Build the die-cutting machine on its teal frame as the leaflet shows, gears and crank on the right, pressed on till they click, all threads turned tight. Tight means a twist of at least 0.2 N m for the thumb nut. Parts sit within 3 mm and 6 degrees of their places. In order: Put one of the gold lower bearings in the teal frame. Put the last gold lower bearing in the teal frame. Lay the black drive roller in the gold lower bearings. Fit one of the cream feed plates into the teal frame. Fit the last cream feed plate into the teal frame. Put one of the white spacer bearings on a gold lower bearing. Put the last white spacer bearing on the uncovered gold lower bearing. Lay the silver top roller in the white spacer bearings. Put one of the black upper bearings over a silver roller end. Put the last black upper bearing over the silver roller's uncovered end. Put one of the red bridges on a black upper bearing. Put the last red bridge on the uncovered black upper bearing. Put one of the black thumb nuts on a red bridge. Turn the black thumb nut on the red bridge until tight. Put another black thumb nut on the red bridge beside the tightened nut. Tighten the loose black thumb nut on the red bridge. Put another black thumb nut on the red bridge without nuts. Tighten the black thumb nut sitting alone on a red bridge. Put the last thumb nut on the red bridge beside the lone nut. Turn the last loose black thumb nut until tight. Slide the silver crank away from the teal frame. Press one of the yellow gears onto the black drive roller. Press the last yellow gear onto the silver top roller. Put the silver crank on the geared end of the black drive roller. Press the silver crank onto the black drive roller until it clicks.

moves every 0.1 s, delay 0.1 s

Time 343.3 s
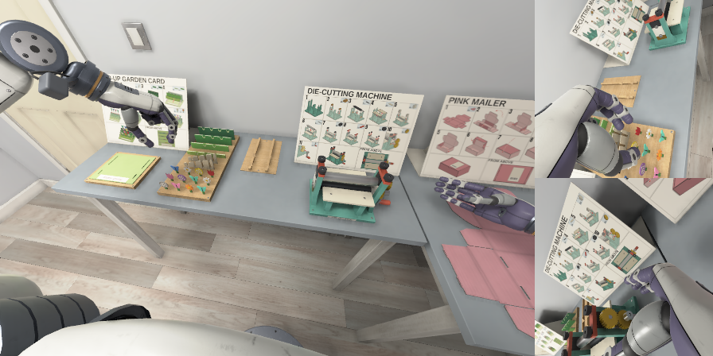C546 R621593329408500539535542583096t515488623i521606624m504606625r487607622l472604602e633581210 L432567348500600500414500450031t515476625i524430626m507431625r490460566l479461559e365549278

hold
hold
hold
hold
hold
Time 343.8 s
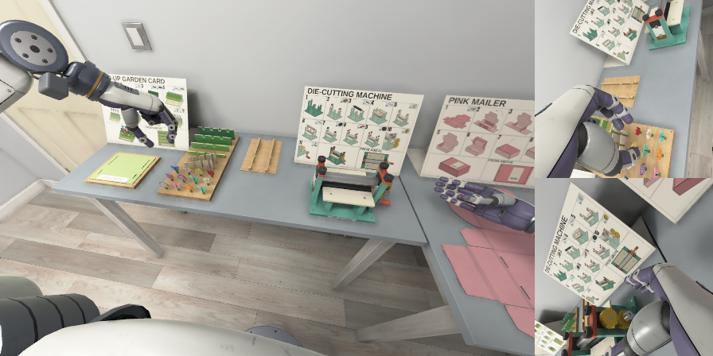C546 R621593329408500539535542583096t515488623i521606624m504606625r487607622l472604602e633581210 L432567348500600500414500450031t515476625i524430626m507431625r490460566l479461559e365549278

done
